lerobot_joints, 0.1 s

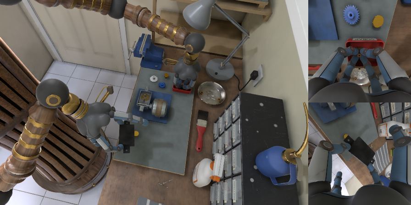R joints 7 25 -70 126 -1 -109 114, 502 167 201, 53 21 -82, 61 -77 20, 82, tips 0 -51 179, 115 0 177, -1 51 179, -115 0 177. L joints -93 -56 92 96 56 -95 -16, 558 602 71, 0 0 -100, -92 39 0, 13, tips 0 16 179, 17 -1 179, 0 -17 179, -16 -2 179. Torso joints 493. Camera 722 25 876, -24 43 -87, 83 55 4
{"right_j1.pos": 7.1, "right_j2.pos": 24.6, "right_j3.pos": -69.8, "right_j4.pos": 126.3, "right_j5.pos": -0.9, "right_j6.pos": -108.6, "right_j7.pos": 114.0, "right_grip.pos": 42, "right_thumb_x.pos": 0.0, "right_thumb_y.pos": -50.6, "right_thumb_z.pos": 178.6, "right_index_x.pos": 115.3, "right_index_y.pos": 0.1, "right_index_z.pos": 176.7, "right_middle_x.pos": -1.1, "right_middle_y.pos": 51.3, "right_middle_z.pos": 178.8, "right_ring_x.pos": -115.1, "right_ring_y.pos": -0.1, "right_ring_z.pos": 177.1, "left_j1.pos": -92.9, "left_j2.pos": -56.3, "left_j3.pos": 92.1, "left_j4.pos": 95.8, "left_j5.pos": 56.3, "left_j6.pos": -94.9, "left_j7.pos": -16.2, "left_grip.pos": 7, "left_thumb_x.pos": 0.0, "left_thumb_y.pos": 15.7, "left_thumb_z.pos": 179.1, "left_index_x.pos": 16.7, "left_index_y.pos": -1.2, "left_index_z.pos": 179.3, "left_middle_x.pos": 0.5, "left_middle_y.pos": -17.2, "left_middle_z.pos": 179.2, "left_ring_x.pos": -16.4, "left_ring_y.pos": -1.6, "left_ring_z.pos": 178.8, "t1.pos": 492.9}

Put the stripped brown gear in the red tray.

{"right_j1.pos": 7.1, "right_j2.pos": 24.6, "right_j3.pos": -69.9, "right_j4.pos": 126.4, "right_j5.pos": -0.9, "right_j6.pos": -108.6, "right_j7.pos": 114.0, "right_grip.pos": 35, "right_thumb_x.pos": 0.0, "right_thumb_y.pos": -37.3, "right_thumb_z.pos": 174.8, "right_index_x.pos": 115.4, "right_index_y.pos": 0.1, "right_index_z.pos": 176.6, "right_middle_x.pos": -1.0, "right_middle_y.pos": 32.3, "right_middle_z.pos": 173.6, "right_ring_x.pos": -115.0, "right_ring_y.pos": -0.1, "right_ring_z.pos": 177.1, "left_j1.pos": -92.9, "left_j2.pos": -56.6, "left_j3.pos": 92.3, "left_j4.pos": 96.1, "left_j5.pos": 56.6, "left_j6.pos": -95.2, "left_j7.pos": -16.0, "left_grip.pos": 12, "left_thumb_x.pos": 0.0, "left_thumb_y.pos": 22.2, "left_thumb_z.pos": 179.1, "left_index_x.pos": 22.7, "left_index_y.pos": -0.7, "left_index_z.pos": 179.3, "left_middle_x.pos": 0.5, "left_middle_y.pos": -23.0, "left_middle_z.pos": 179.2, "left_ring_x.pos": -22.4, "left_ring_y.pos": -1.0, "left_ring_z.pos": 178.8, "t1.pos": 493.0}
